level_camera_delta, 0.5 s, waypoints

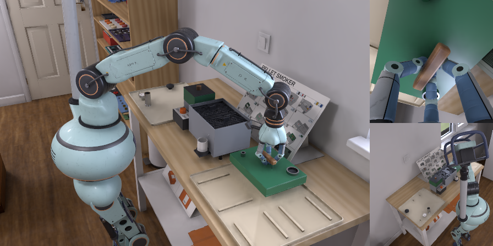R 293 698 948, 1 100 0, 92 -1 40, 2, tips 0 -14 146, 6 3 146, -5 3 146. Base. Camera 786, 0 50 87, 100 1 0

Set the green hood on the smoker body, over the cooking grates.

R490371515500500500502t500514493i483491487m518490486 B500500500
